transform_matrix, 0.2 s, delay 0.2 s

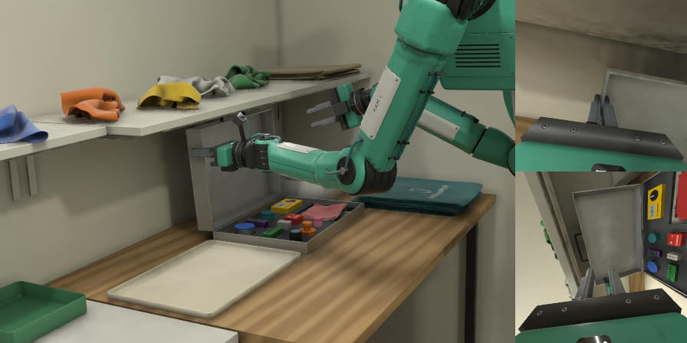R 546 -191 310, 95 3 -32, -32 0 -95, 26. L 784 13 241, 100 3 -3, 3 -100 0, 4. Base. Camera -280 1518 585, 50 -84 -21, -87 -50 -4
right matrix: 0.033 -0.317 0.948 0.546 -0.999 -0.003 0.034 -0.191 -0.008 -0.948 -0.317 0.310; gripper: 0.026
left matrix: 0.028 0.028 0.999 0.784 0.001 -1.000 0.028 0.013 1.000 0.000 -0.028 0.241; gripper: 0.004
base: 0.000 0.000 0.000

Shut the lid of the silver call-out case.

left matrix: 0.033 0.039 0.999 0.756 0.000 -0.999 0.039 0.012 0.999 -0.001 -0.033 0.243; gripper: 0.005
